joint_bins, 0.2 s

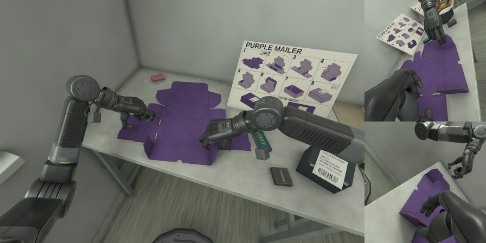R joints 73 49 -77 113 86 -55 -31, 424 -90 65, 16 1 -99, 4 100 1, 26, tips 15 26 124, 24 67 125, 6 67 125, -10 40 66, -22 39 60. L joints 39 25 -9 102 66 -100 -35, 481 180 98, 3 -7 -100, -38 92 -7, 30, tips 16 -15 107, 16 -78 107, 6 -44 74, -10 -40 66, -21 -39 59. Torso joints 256. Base. Head 3 44. Camera 110 4 543, 67 4 -75, 5 -100 0

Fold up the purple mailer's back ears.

137 129 134 131 136 118 132 69 128 128 128 128 128 128 128 128 128 128 128 128 128 128 128 128 128 128 128 128 128 128 81 128 128 128 128 128 128 128 128 128 128 128 128 128 128 128 128 128 128 128 128 128
